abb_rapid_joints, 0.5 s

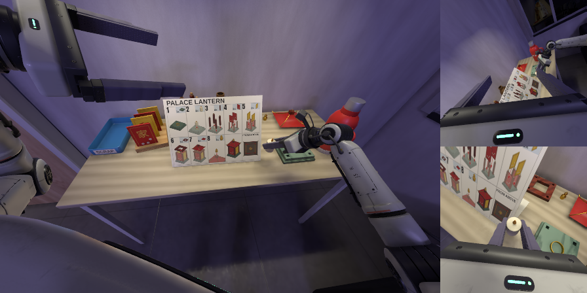R joints 47 15 -35 74 -125 66 -25, 652 -35 108, 42 57 -71, 80 -60 -1, 35. L joints 38 53 22 142 -94 88 -3, 407 225 472, 80 -52 -29, -60 -68 -43, 128. Torso joints 366. Base. Camera 147 25 557, 67 22 -71, 31 -95 0
T_ROB_R: MoveAbsJ [47.4,15.4,-35.5,74.1,-124.6,66.2,-24.6], vmax, fine, tool0;
T_ROB_R: g_MoveTo 35.4;
T_ROB_L: MoveAbsJ [38.0,53.4,22.3,142.2,-94.1,87.8,-3.5], vmax, fine, tool0;
T_ROB_L: g_MoveTo 128.0;
Set_torso [365.7];
Set_base [0.0,0.0,0.0];

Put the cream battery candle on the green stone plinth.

T_ROB_R: MoveAbsJ [52.0,15.0,-31.5,58.1,-130.4,58.3,-21.8], vmax, fine, tool0;
T_ROB_R: g_MoveTo 0.0;
T_ROB_L: MoveAbsJ [38.3,53.6,22.1,142.1,-94.1,87.7,-3.4], vmax, fine, tool0;
Set_torso [364.8];
